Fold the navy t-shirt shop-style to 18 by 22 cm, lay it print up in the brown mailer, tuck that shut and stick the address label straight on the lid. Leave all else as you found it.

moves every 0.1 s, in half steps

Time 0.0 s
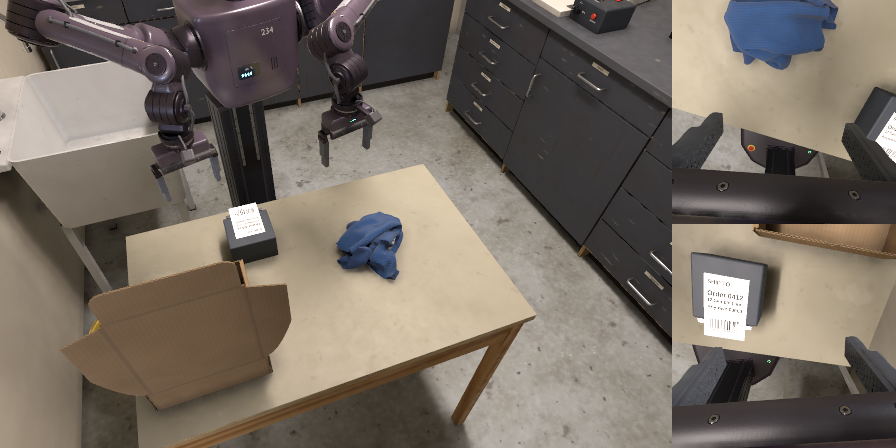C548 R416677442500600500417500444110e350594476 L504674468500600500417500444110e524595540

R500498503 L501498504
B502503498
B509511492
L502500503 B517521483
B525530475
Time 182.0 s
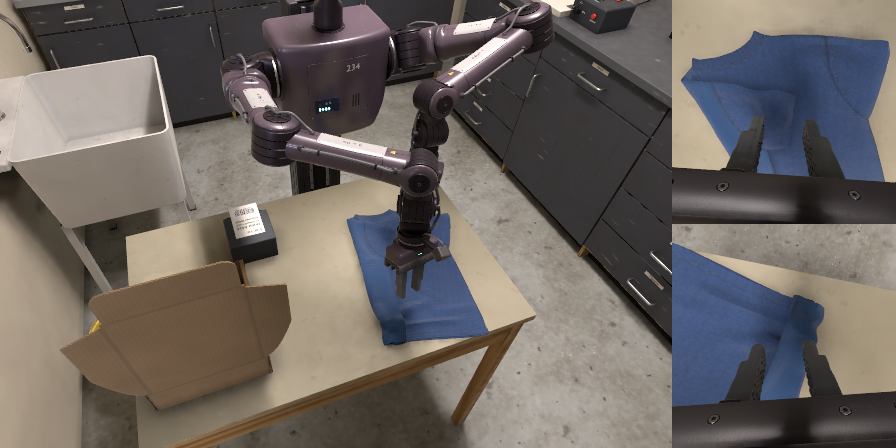C548 R538710392501595470418483445034e468632432 L547707462491600497596508474035e608612507

R500500503
hold
hold
hold
B500500504
B500500515
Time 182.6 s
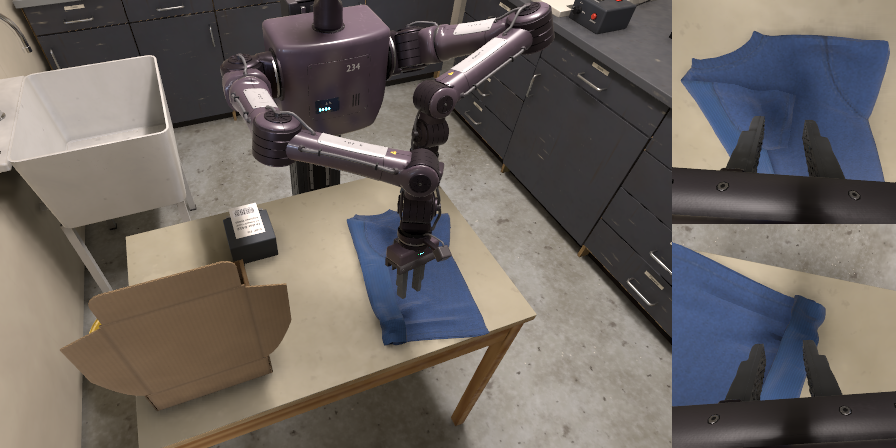C548 R539710393501595470418484445034e469633432 L547708462491600497596508474035e608612508

B500500530
R500498503 B500500545
B500500557
B500500565
B500500568
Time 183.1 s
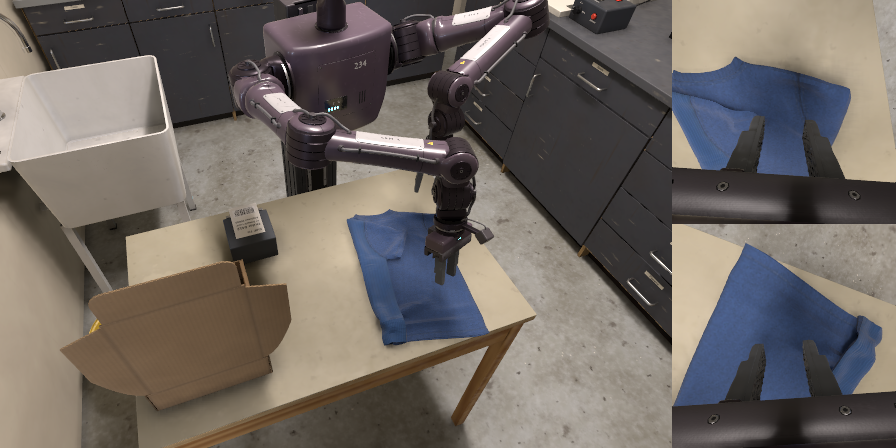C548 R564710404506595471429484431034e488633430 L560708474491600495599508492035e611612529

B500500568
B500500564
B500500557
B500500546
B500500532
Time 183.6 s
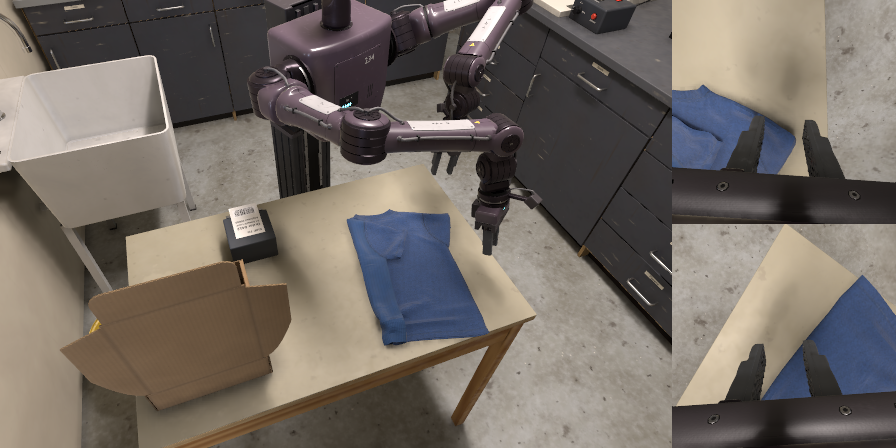C548 R593710425513595473447483417034e513633433 L572708492492599493599508515035e610612558

B500500516
hold
hold
hold
hold
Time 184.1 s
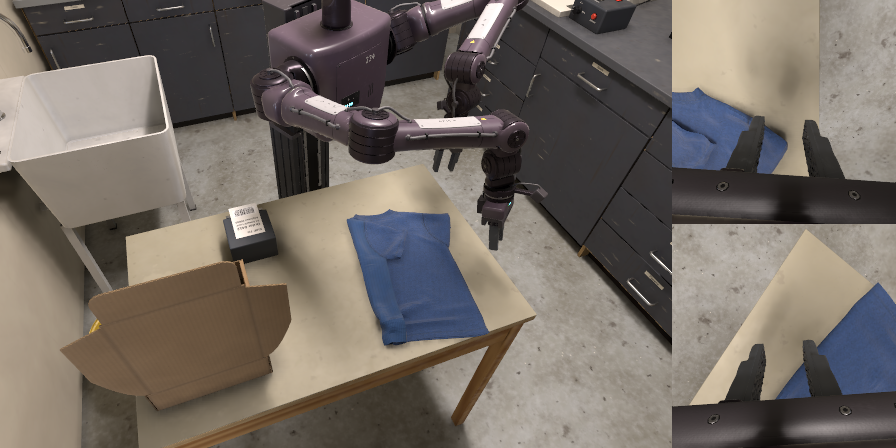C548 R596710428513595473449484415034e515633433 L573707494493600493598508517035e609612561

R497498500500500500503 L498500501
R493504488500506500500e498498501 L499504493500502500500
R486510473502512499500e500492500 L500510484502506499503
R482514455503520498500e495490497 L503518475502510499500
R478518443503526498500e492490496 L506522469502514499500
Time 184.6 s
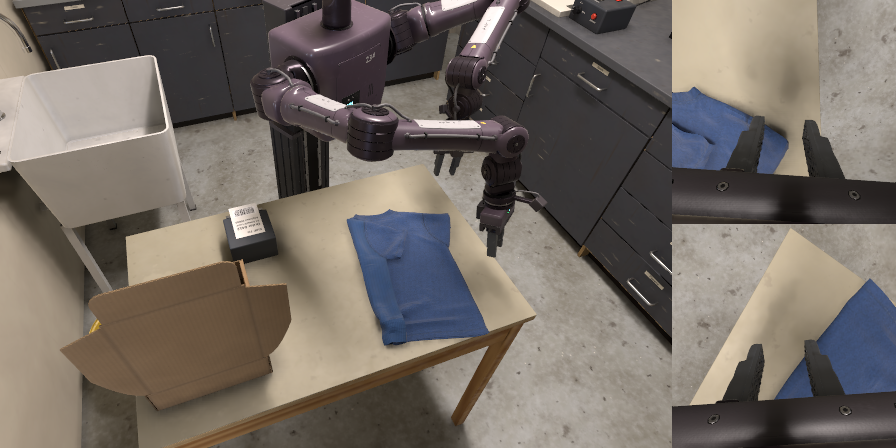C548 R594712422512596473442485420037e514631433 L574710491493600494599508513038e609613557

R476520440503528498500e496492498 L508524468502514499500
R477518442503530498500e495502497 L505524468502514499500
R476520445503530498503e499518496 L506524469502516499500
R476522447503530498500e499524496 L508524471502516499500
R480520452503530495500e503524498 L506524472502516499503
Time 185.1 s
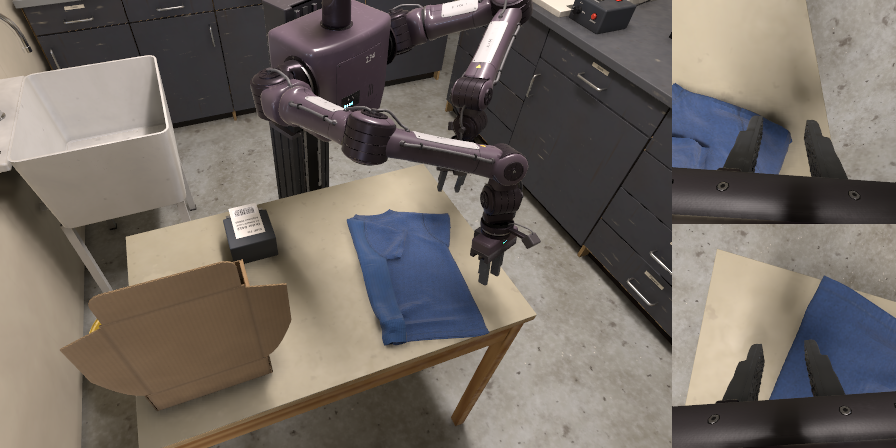C548 R588718406506596474421489439037e513632431 L577717482493600497600507499038e608615546

R482520458505530496504e508526504 L504522476502516499500
R481518464503530498500e511526507 L503520482502514499500
R485518468503530498500e514524512 L505520483502514499504
R488522472503528498500e520530515 L504524486502512499500
R489526473502526499500 L504528486502510499500
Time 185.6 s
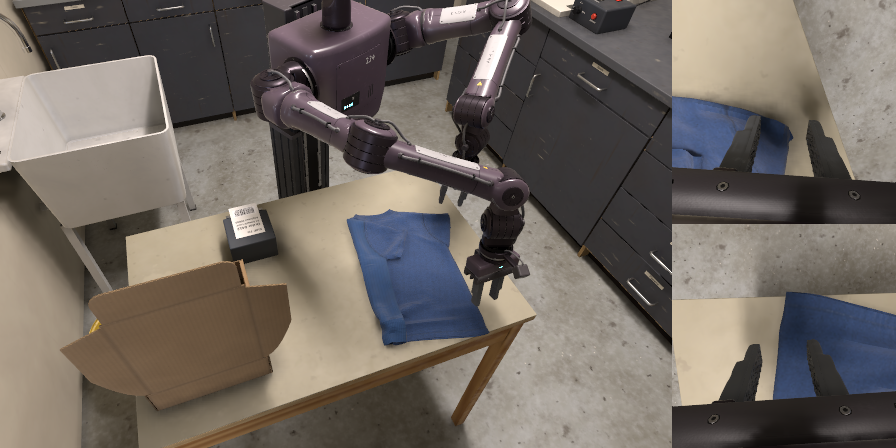C548 R585724396502597477407493463041e514638432 L579724476494600500599506485042e605617537

R488536472502522499500 L505536483
R489540473502516499500 L503540485
R491532482500514497500 L503532490
R494522492500510497500 L502522496
R494516499 L498518501
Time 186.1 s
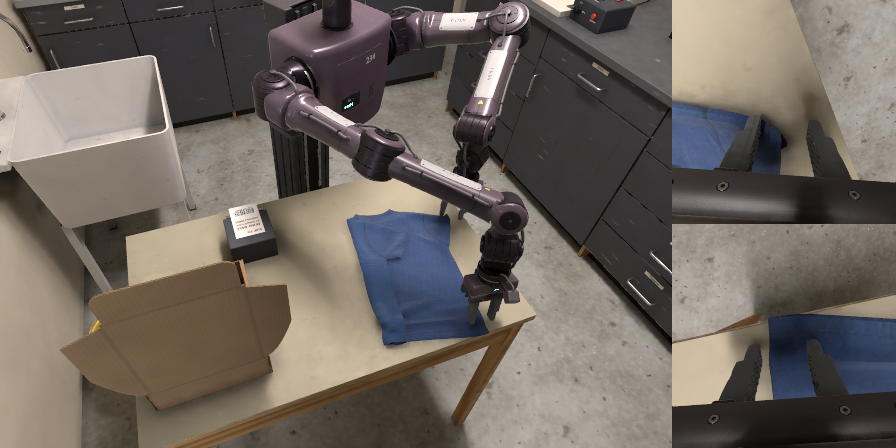C548 R584734389500598478402495479041e519647437 L580733473494600501598506483042e605623532

R494514505 L498516501
R494512505 L498512501
R492510503 L498508501
L498504501
hold
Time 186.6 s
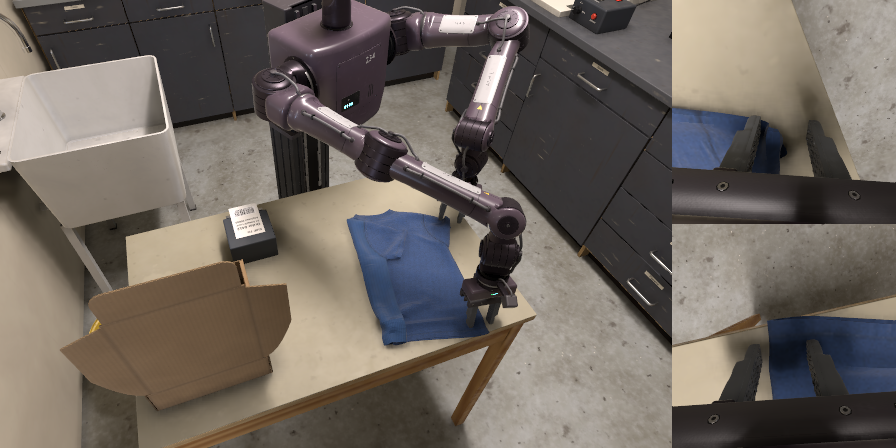C548 R584737389500598478402495479041e521650440 L580736473494600501598506483042e605625531

hold
hold
R491500505500502500496 L498498501500500500495
R491500505500502500491 L497498500500500500490
L496498501
R488500504498500501486 L494498502501500502485
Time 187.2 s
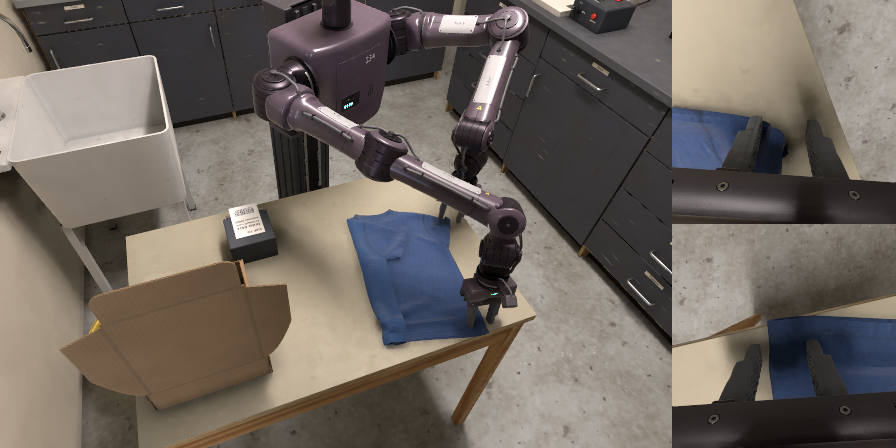C548 R584737389500598478402495480036e521650440 L580736473494600501598506483032e605625531

R485500504 L494498502
R487500503500500503494 L493500501500500503495
R486500501 L491500502500500503500
R488500504500500503495 L492498503501500504495
R487500503500500503500 L492498503501500504500
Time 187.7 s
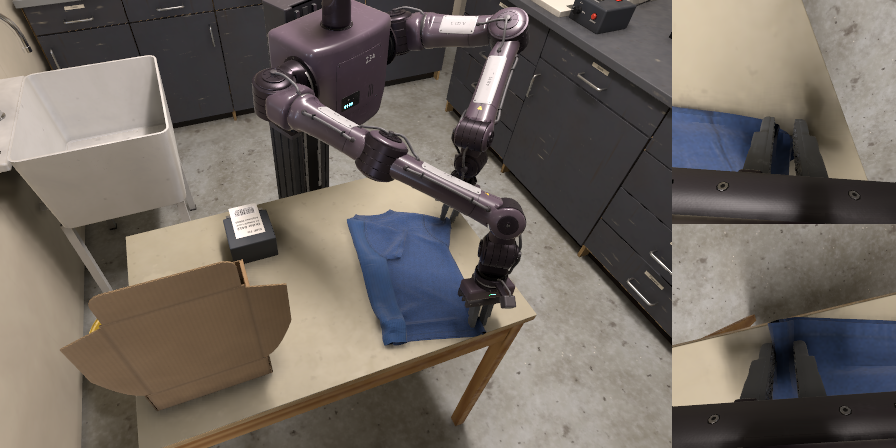C548 R582737388497597477402492480018e521650440 L578736473490600502598510483017e605625531

R488498504500498503495 L494498502501500504495
R485500504 L494498502
R485500504500500500494 L493498501500500503494
R484498502500502500494 L491498502501500502494
R487500503 L491498502500500500500
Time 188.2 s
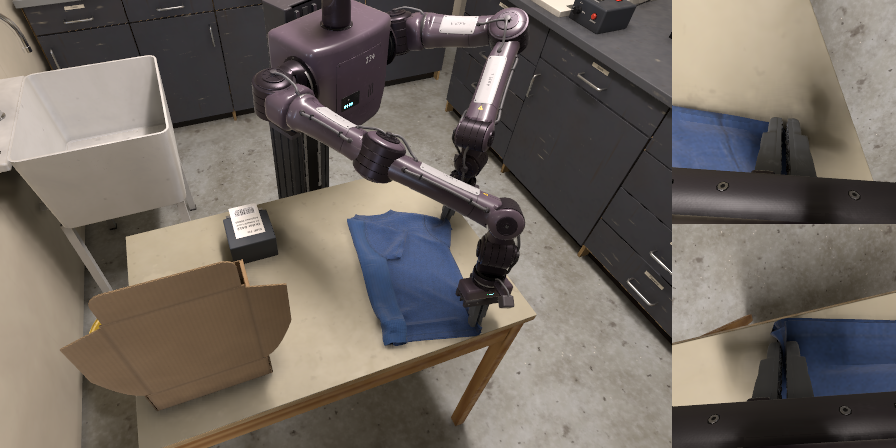C548 R580737388496597477403491480004e520649438 L576736473488599502598512483004e605626531

R487500503 L493498501
R487498503 L494498502
R488498502
hold
hold
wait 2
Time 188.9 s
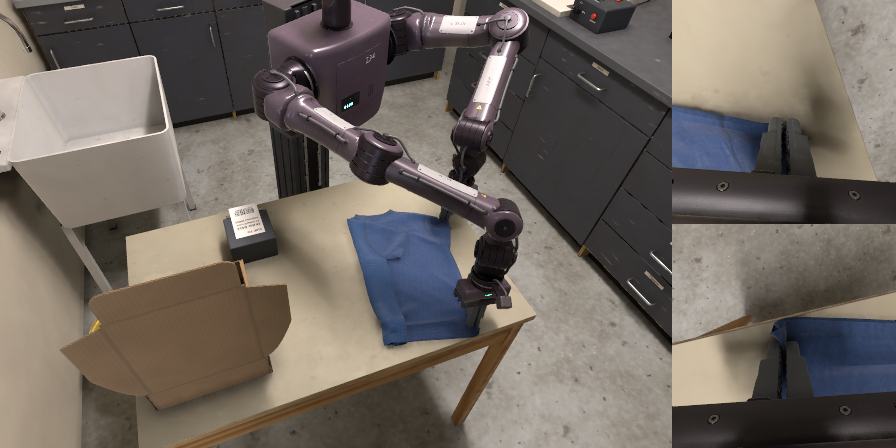C548 R579736388496597477402491480004e518648436 L576736473488599502598512483004e605626531

hold
R491498507 L498500501
hold
hold
hold
hold
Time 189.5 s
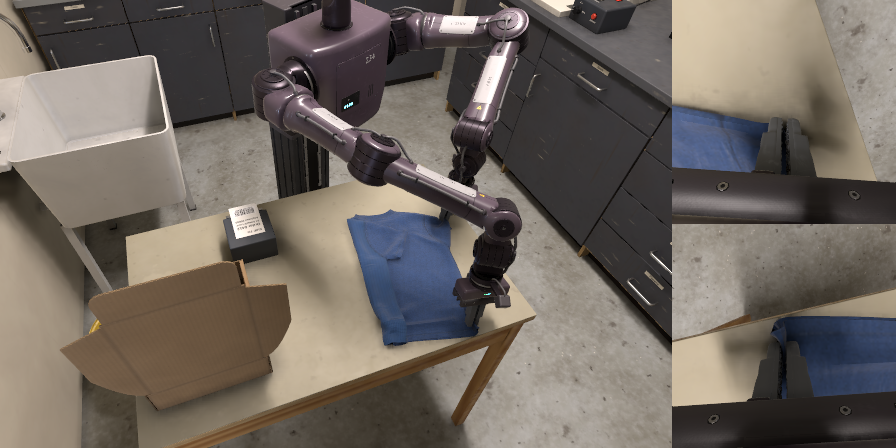C548 R579736388496597477402491480004e517648434 L576736473488599502598512483004e605626531

R495494504500500497500 L497490502502498499500
R492488503501500494500 L495480504500496497500
R488482502501500492500 L490468500499494496500
R488478502503500490500 L486462501501490494500
R488478502503500490500 L482460499502490496500
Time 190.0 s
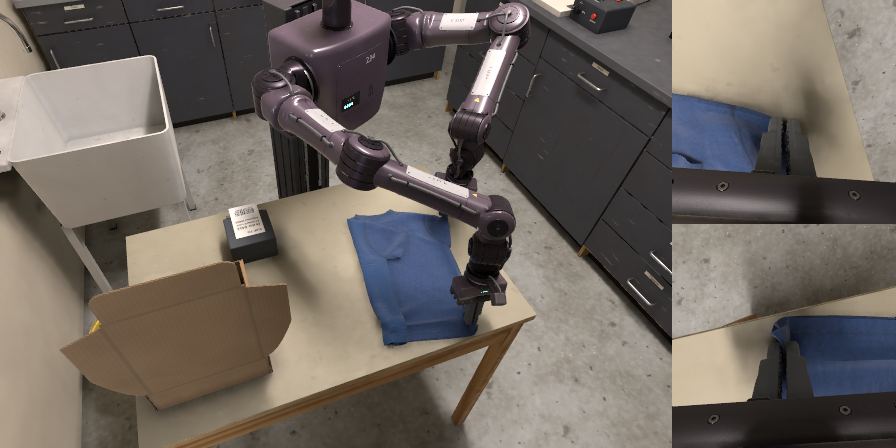C548 R578733388501598478402497480004e509644427 L574730473491600502599509488004e605623532

R490480500503500490500 L480462498502490496500
R490482500503500490500 L479462499501488494500
R490482500503500490500 L479464499502488493500e486478488
R490482500501500489500 L475464497502488493500e482478484
R489484499503500490500 L473466496501488494500e485484484
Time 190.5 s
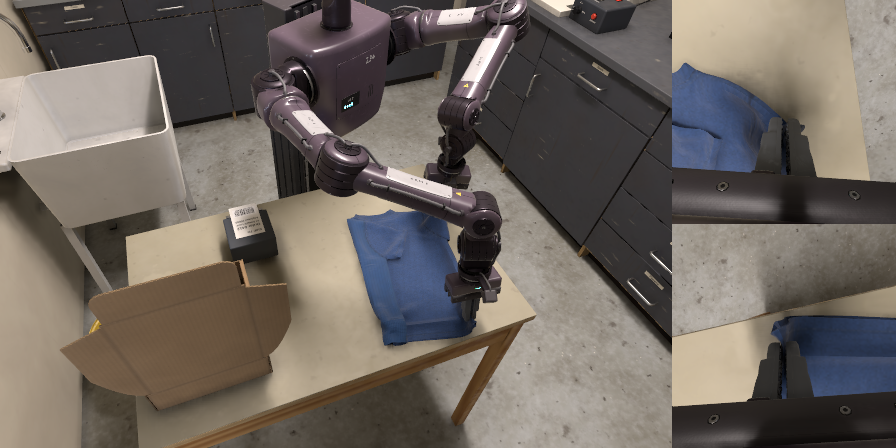C548 R575729388511597480402507480004e498641419 L568720472496600502600504499004e602617530

R487486500503500490500 L471468495501488494500e485486484
R490486500501500492500 L472472497502488496500
R490488500501500492500 L468474495502488496500
R490488500503500490500 L466476496502486493500
R486494501503500488500e462514484 L463484496501484492500
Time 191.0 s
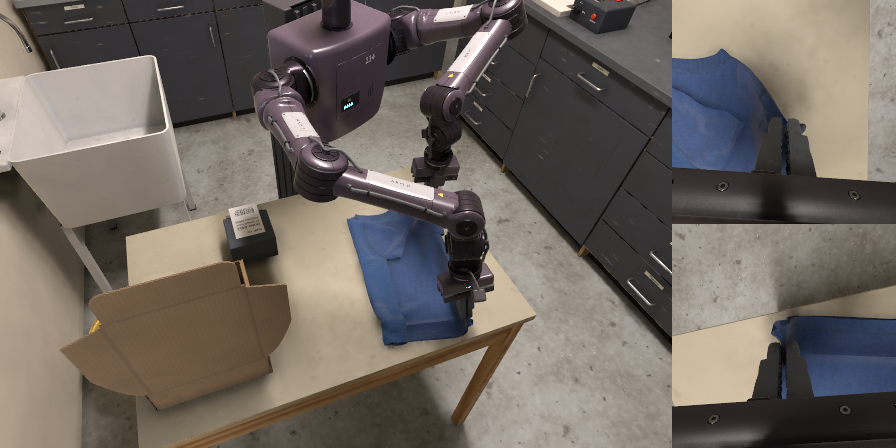C548 R573725387519597482403515480004e489640415 L560712471501600504599499512004e597613525

R484496500503500488500e458518482 L461492493501484492500
R483498498503500488500e456520486 L459500494502484493500e484506477
R485498497503500485500e454522488 L459504494502484493500e462492461
R486500498503500485500 L462506494503482490500e451480457
R483502498502500486500 L462510494501482492500e455494459
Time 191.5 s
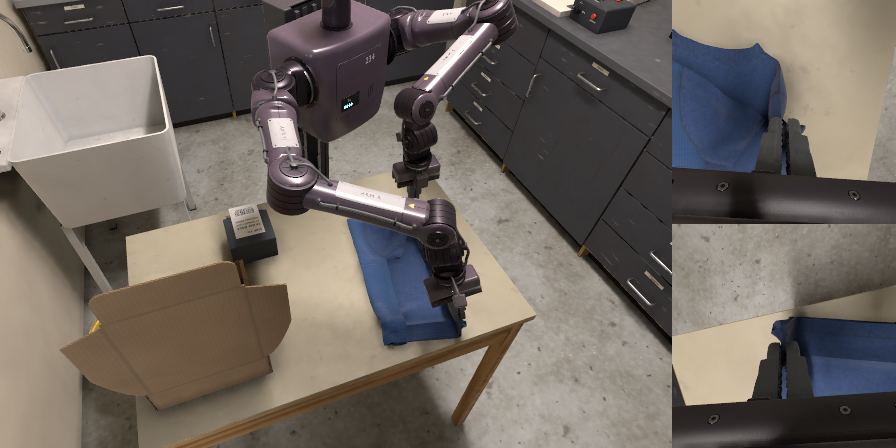C548 R569725386532594485406529481004e475645411 L549712468508600506596491527004e587611515

R483502501502500486500 L461514496501482492500
R487500500503500485500 L463514496501484492500
R486504498504498486500 L465516495499486493500
R484506500503498488500 L468520495501486494500
R486510501503500490500 L469526496501488494500
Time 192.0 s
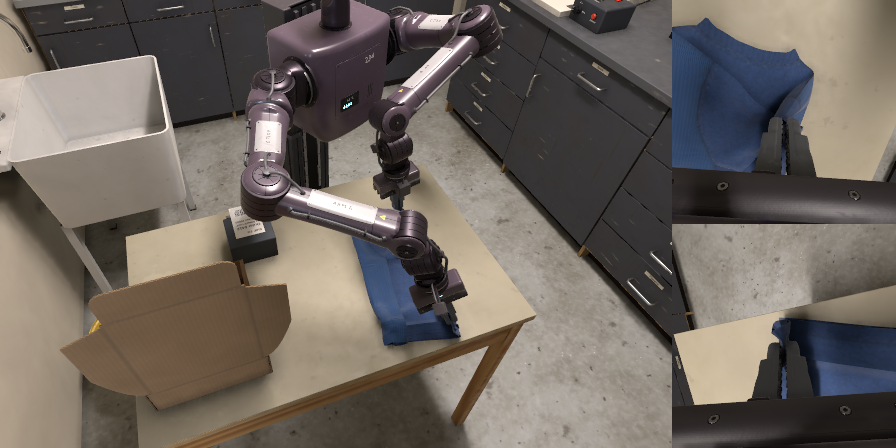C548 R564727385544589488411541481004e463648410 L539717466514599509590484541004e577615506

R487512500501502492500 L472530497501490494500
R490512500499500493500 L476532499502490496500
R490514500499500493500 L479532499500490497500
R493514501502500493500 L482532499499492496500
R493514501502500493500 L484530500499494496500
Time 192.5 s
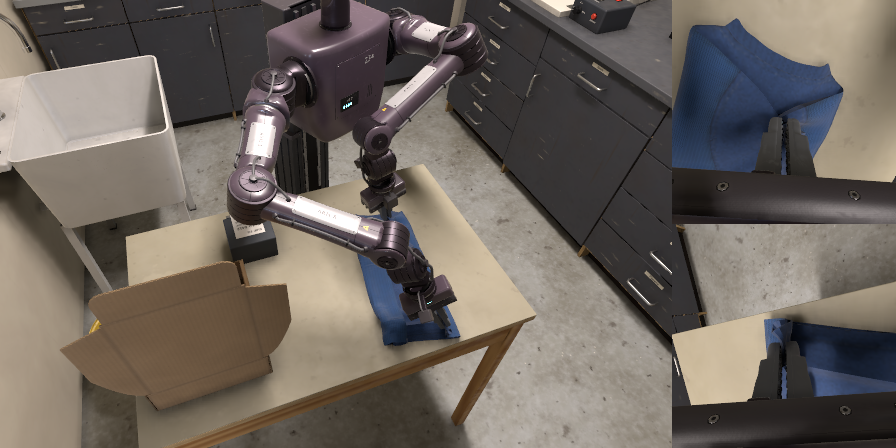C548 R562731384550586489414548482004e457650410 L532726464517598511584479549004e569622499

R494510502 L489522499499496498500
R497504502500500497500 L493514501500496500500e494520492
R500500503 L497506502e496514495
R500500503 Le499506498
hold
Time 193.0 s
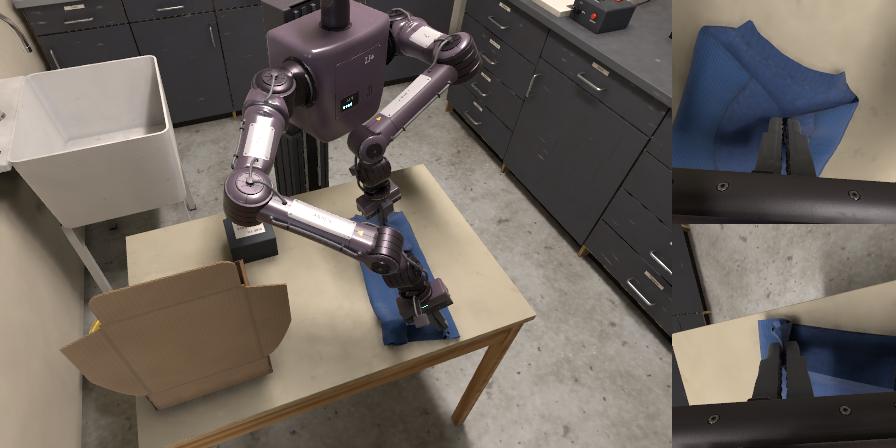C548 R561733384552585489415550482004e455652411 L531730464518598512583479552004e567625497

hold
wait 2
R502498503
R506496501 L501500504
hold
hold
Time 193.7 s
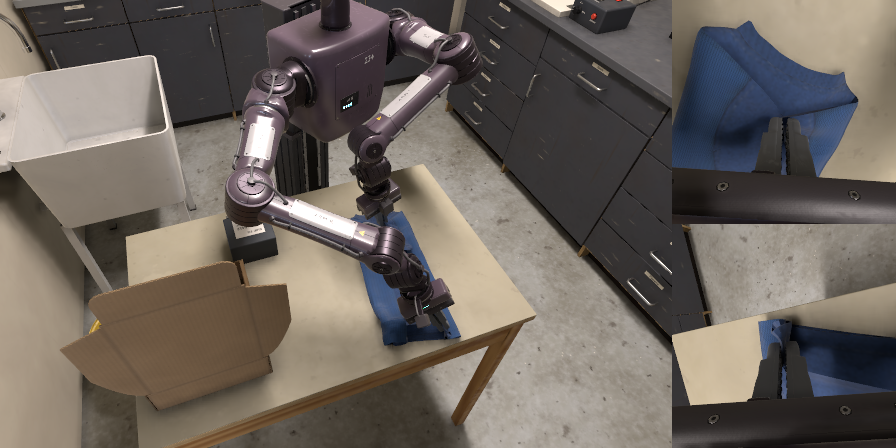C548 R561733384552585489415550482004e456652411 L531730464518598512583479552004e568625497

hold
L505502503
R501496502500500500512 L511506504500500500516
L509506505
hold
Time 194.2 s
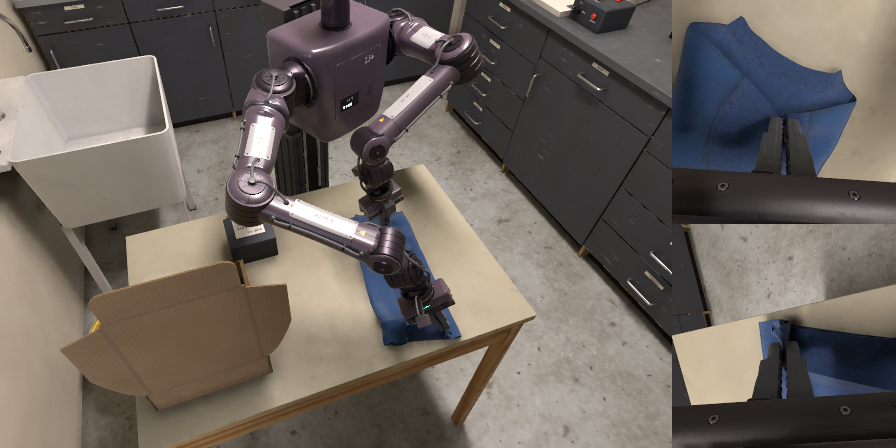C548 R562732384552585489415550482010e456652411 L532731465518598512583479552004e569626497

hold
hold
hold
R500498503500500500506 L500498503500500500508
hold
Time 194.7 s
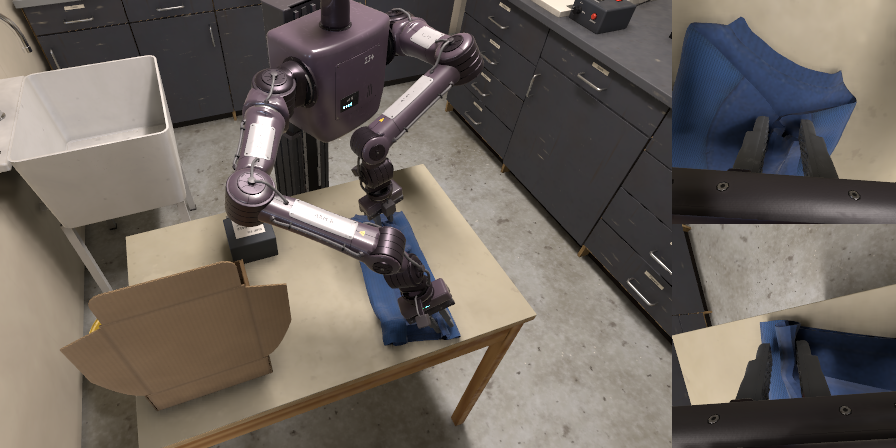C548 R562732384552585489415550482022e456652411 L532731465518598512583479552028e569626497

hold
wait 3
R487498500 L498496501
R478496497 L496490501499500498503
R465492495 L496478501
R458488495500500500505 L497466502500500500505
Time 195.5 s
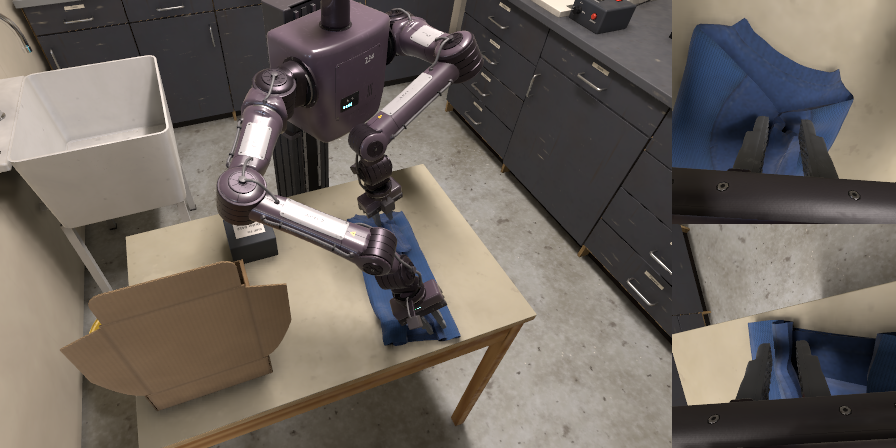C548 R556732383552585489415550482022e452651411 L532728464518598512583478552028e568625497

R460476498 L502458503e499468508
R470464501498500501508 L508456504500500500506e497456512
R478458505497498502500 L514458504498498501500e502460516
R483458508497496505511 L514462504497496502500e509466518
R485464510494490512500 L512470503497490505500e519478518
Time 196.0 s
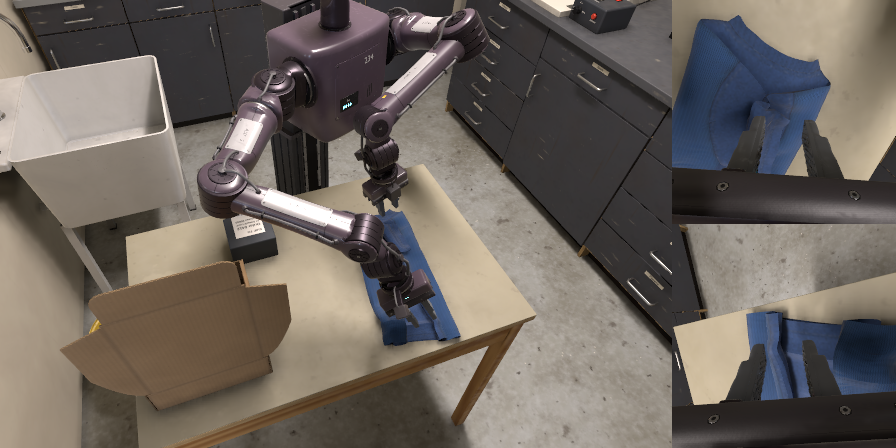C548 R548722383550586489414547479033e444647412 L534717464517598511582480554034e570614502

R486470511489484519500 L510476500493484508503
R487474516489482522500 L513480497492482509500
R487472518490482523504 L518480496492482509500
R485470522489482524500 L519478495490482510500
R483468524487482523500e527474496 L519478492490482510503
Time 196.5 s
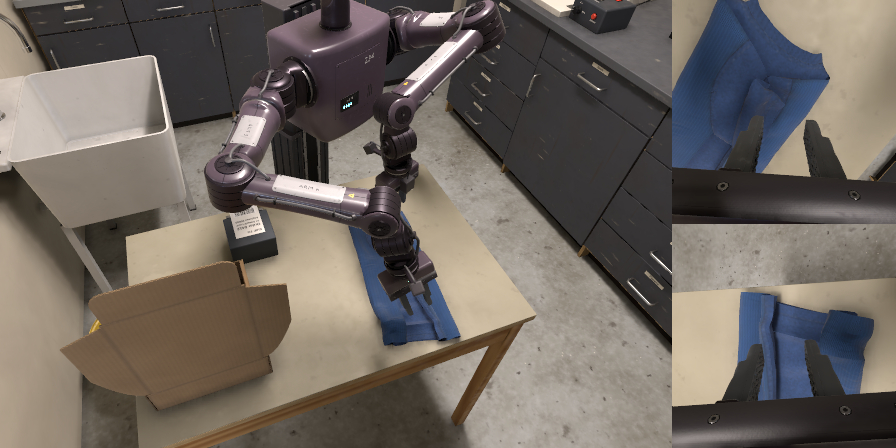C548 R544715387533593486412526460037e449642411 L539711463506600505572492568040e580612509

R483468524489484522500e523472497 L521480494492482509500
R483468524489486519503 L519482492493484508500
R488476520491488515500 L516486495494488505500
R493484513496492511500 L510490497495492504500
L504494502
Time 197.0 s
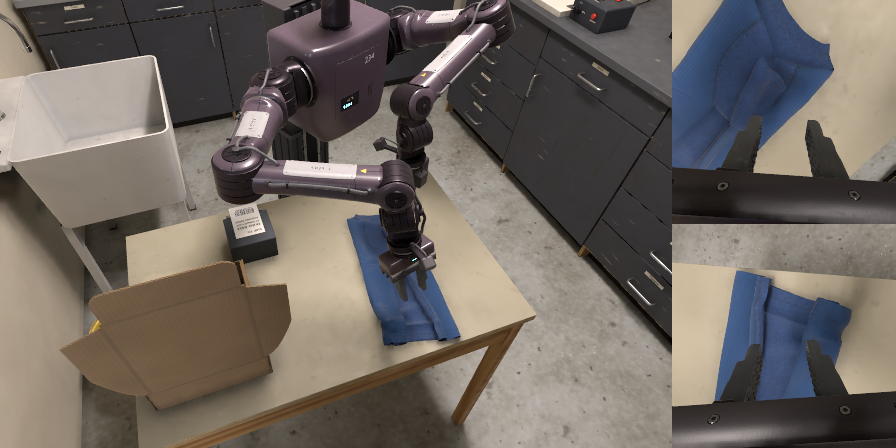C548 R541708391522596482414510449040e453636410 L543708461500600500564500577040e587612514

R500496503
L500498503
hold
R501498504
R502498506 L501500504 B500500499
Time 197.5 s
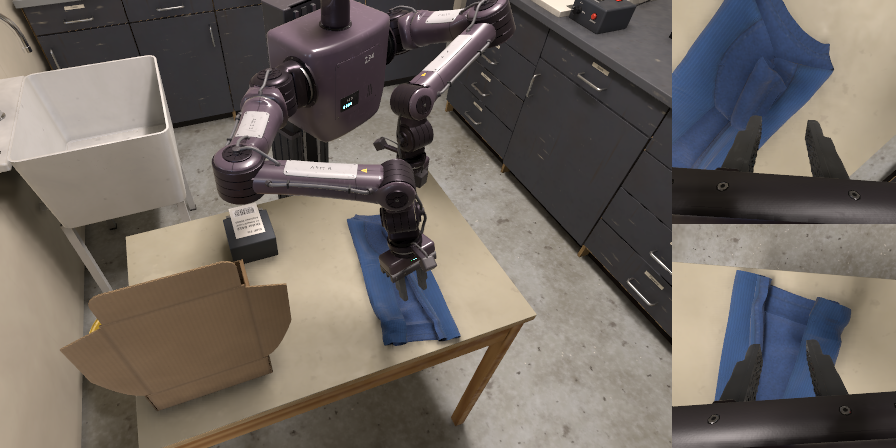C548 R541708391522596483414510449040e454636410 L543708461500600500564500577040e587612515

R506500508500498500500 L503500508 B501500497
R509500508 L505498509500498500500 B501499495
R513498510500498500500 L506498511500496500500 B502499494
R516498513500496500500 L508500514500496500500 B502499492
R519498518500496500500 L511500517500496500500 B502498490
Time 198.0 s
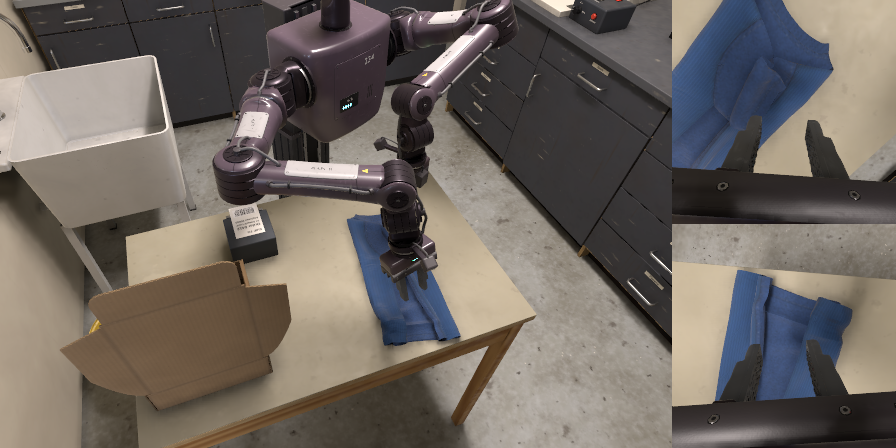C548 R542709392522596483415510449040e454636410 L543708461500600500564500577040e589612514

R523498520499496498500 L512498518500496500500 B503498488
R525496521499494498500 L511498520500494500500 B503498487
R527498522498492501500 L513500523500494500500 B503498485
R531498524498492501500 L516500526500494500500 B504497484
R534498527500494500500 L517498528500492500500 B505497482
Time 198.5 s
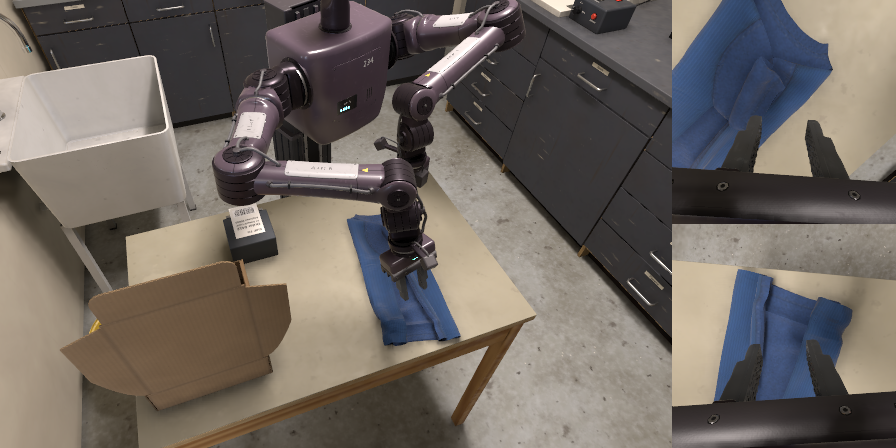C548 R542708392522596482415510449040e454636409 L543708461500600500564500577040e592612510

R537498527500494500500 L517498528500492500500 B505497481
R538498529500492500500e538492500 L518500529500492500500 B504497480
R541498532500490500500 L519498531500492500500 B505497480
R542496533500490500500 L521498532500492500500e520496525 B505497479
R545498534500492500500 L521498532500490500500 B505496478
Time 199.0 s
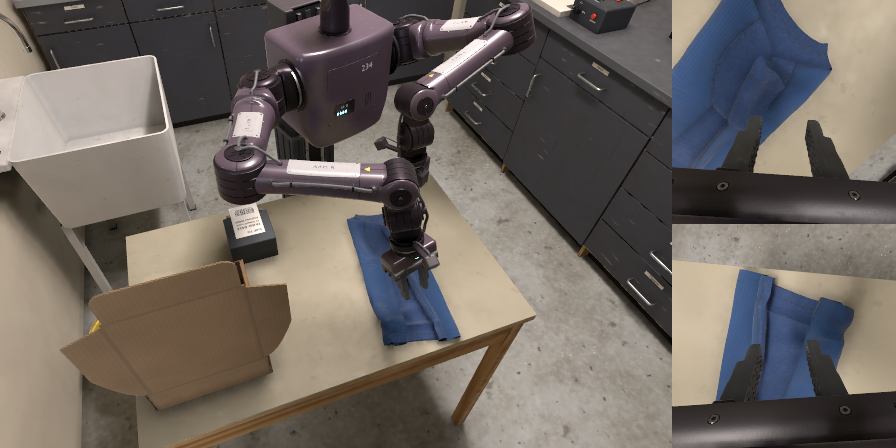C548 R542708392521596483415510448040e455635409 L543708461500600500564500577040e597612505

R545500534499492498500 L522500534500490500500 B505496477
R542498533499490498500 L522498534500490500500 B506496476
R543498535500490500500 L522498534500490500500 B506496476
R546498535500490500500 L522500534500490500500 B506496476
R546498535500490500500 L522500534500492500500 B505497477
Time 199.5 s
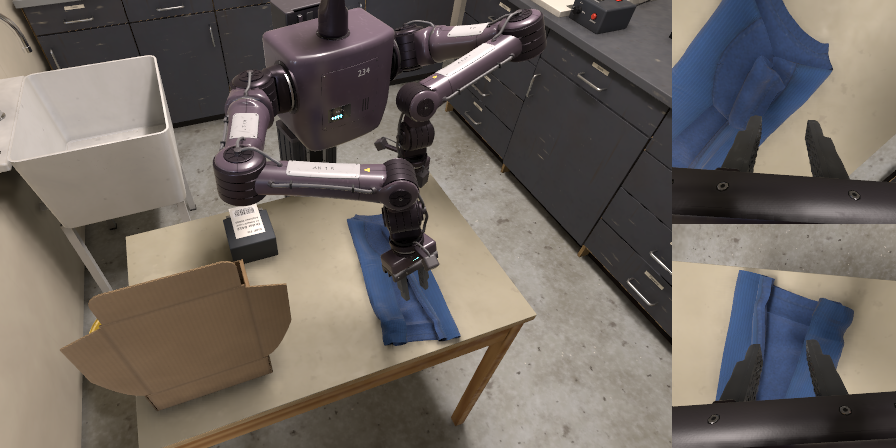C548 R542708392522596482415510449040e454635408 L543708461500600500564500577040e601613499

R545498534500490500500 L522498534500492500500 B505497477
R545498534500490500500e542494505 L520498535500490500500 B506496477
R542498533500490500500 L520500535500490500500 B506496477
R541498529500492500500 L519500531502492499500 B505496478
R539498530500492500500 L518498529502492499500 B505497478
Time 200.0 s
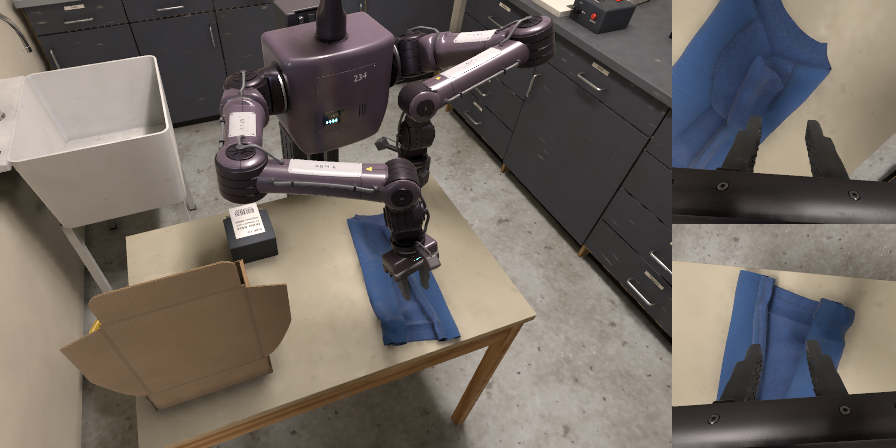C548 R543708392521596483415509448040e455634409 L544708461500600500564500577040e605614494

R538498531499492498500 L518498529500492500500e517498528 B505497479
R535498528499492498500 L518500529500492500500 B505497481
R534498527502492499500 L516500526500492500500 B504497482
R531498524502492499500 L514498524500492500500 B504497483
R527500522500494500500 L513498523500494500500 B504498484
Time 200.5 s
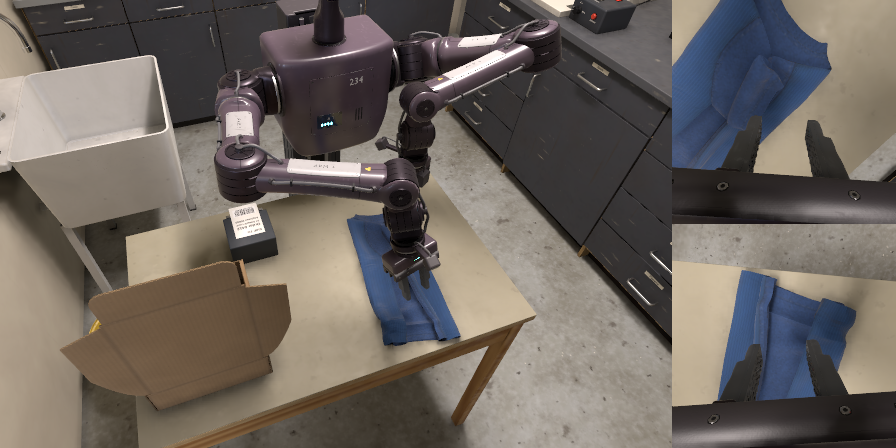C548 R543708392522596483415510448040e455635409 L544707461500600500563500577040e607614490

R525498521500494500500 L512498521499494498500 B503498486
R523498520 L511500517 B503498487
R519498518500496500500 L508500517500496500500 B503498489
R514500514500496500500 L506498513 B502498491
R512500511500496500500 L504498512500496500500 B501499493
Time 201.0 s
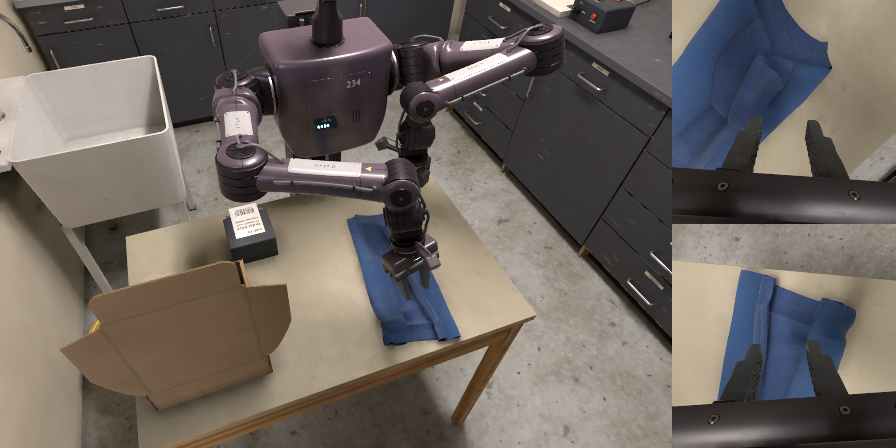C548 R543708392522596483415510448040e455635410 L544708461500600500564500577040e608615487

R509498508 L503498510 B501499494
R505498506 B501500496
R501498504 L500500503
hold
hold
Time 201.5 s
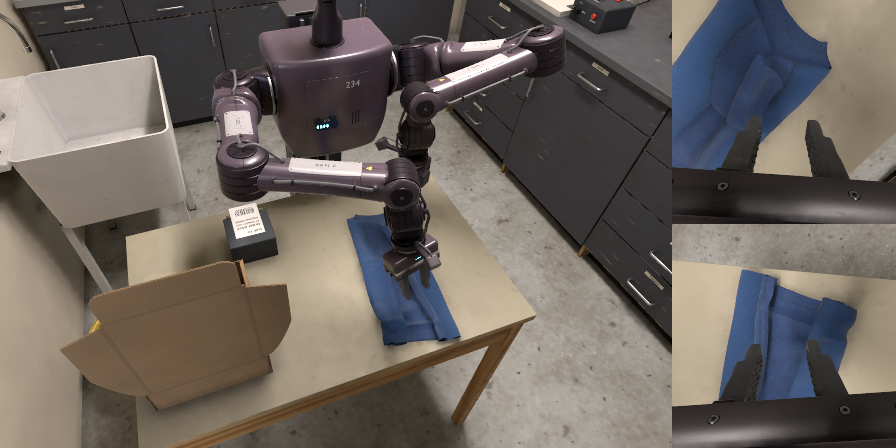C548 R543708392522596483415510449040e455635410 L544708461500600500564500577040e609615486

L497498502
hold
hold
R495500497501494502500 L505500483500494500500e494492499
R489502493500486503500 L511502463502488499500e492482496
R484506487501478504500e494490499 L518502442502482499500e488490489
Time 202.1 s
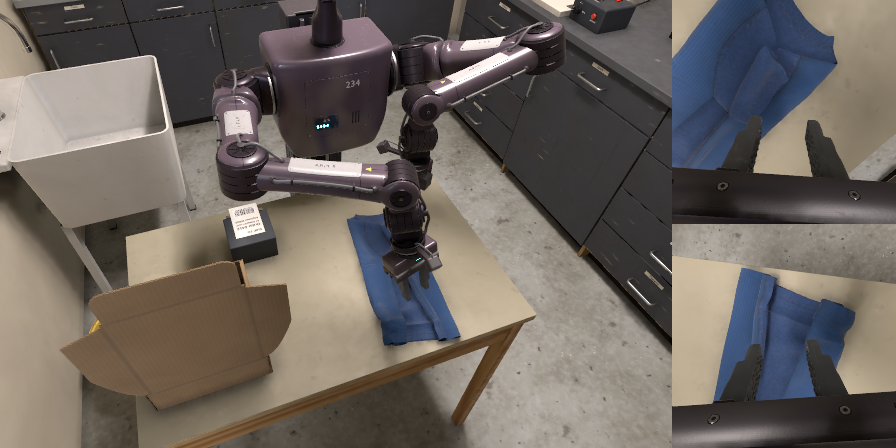C548 R542709391521596484417509444040e455635410 L546708457500600500560500580040e608613486

R482508484502472506503e497480502 L520502428502478499500e489500480
R481508482502470506500e498482501 L523504423503474500500e486506476
R481508482502470506500 L525506422502474499500
R481508482502468506500 L525506422502472499500
R479508483502466506500 L523506423502472499500
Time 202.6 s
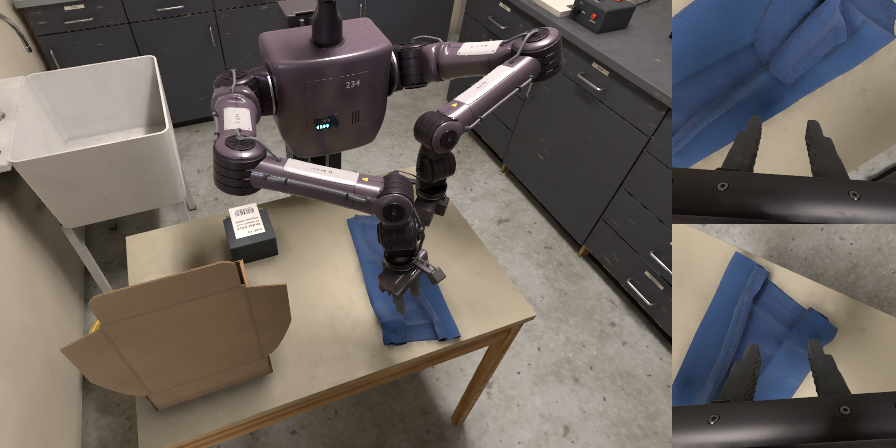C548 R538711386519598492436506423043e454631410 L552710436500600503539497592040e604615480

R480508485502466509500 L523506423502472499500
R480508485502466509500 L523506426502470499500
R482510487501464507503 L522508431502470499500e470508462
R484510487502464506500 L520508435502470499500e467508462
R486508488503466508500 L517508438502470499500
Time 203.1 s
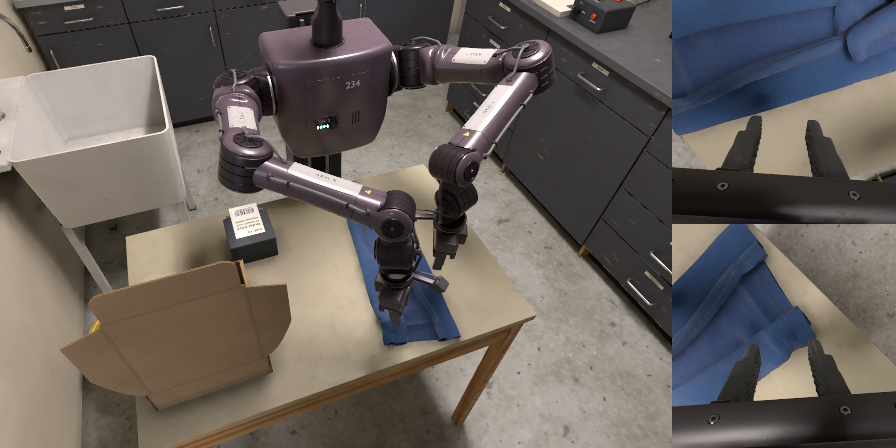C548 R533714381513599500465505406043e457630411 L559712415500600506512494599040e597617470

R484508490502466509504 L515508442502470499500
R487508493501464507500 L514508450502470499500
R489510493502466506500 L512508454502472499500
R491512495502468506500 L511512456502476499500
R491514495501470507500 L510516454502480499500
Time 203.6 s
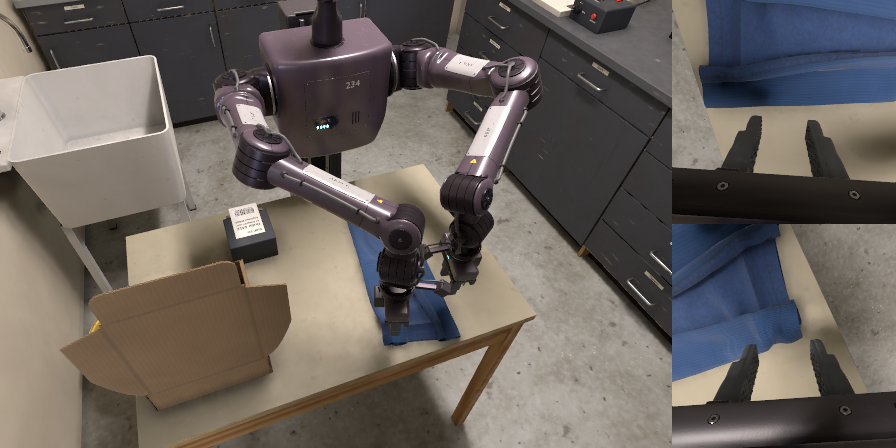C548 R530717378506600505497505400047e464630413 L563715400498600508485492598040e590622461

R489520493501476507500 L512524444500488500500
R489526493501482504500 L515532435
R492528493500484503500 L511542437
R493528495500484503500 L506544449499500498500
R494524499502486503500 L501536469
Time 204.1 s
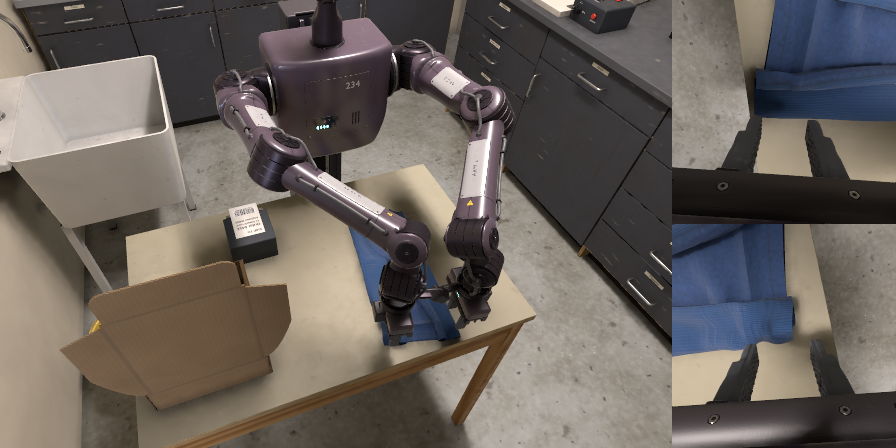C548 R529725376500600506516506401047e471633415 L567725384498600509479491597040e574633451

R494514502501490502500 L497526487
R497506505498494501500 L497514500
hold
R498498504
hold
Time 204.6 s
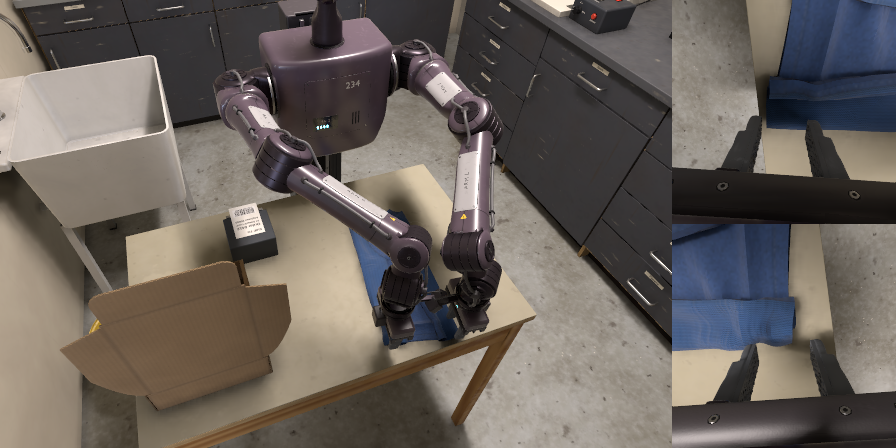C548 R528727376499600507521507402047e473635416 L567729382498600508479491597040e570636449

hold
hold
R495500504
R494500505 L498498507
hold
hold
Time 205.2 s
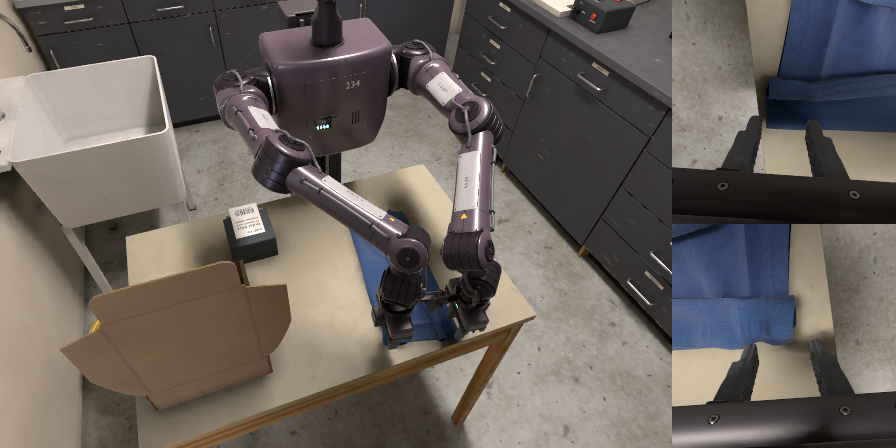C548 R528727376499600507521507402047e472635416 L566729382498600508479492597040e571636449

hold
R497512502 L499508506
R497526502 L499518506
R495532504 L499524506
R497528502 L498522504
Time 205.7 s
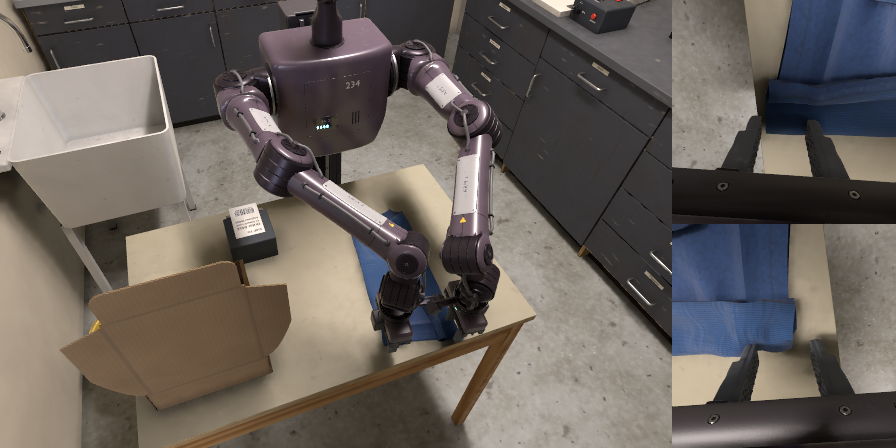C548 R528732376498600507521507402047e473637416 L566733382498600508479491597040e570639449

R498522504 L498518504
R498516504e513512507 L499514506
R498510504e512508506 L499508506
R498506504e511508504 L499504506
L499502506
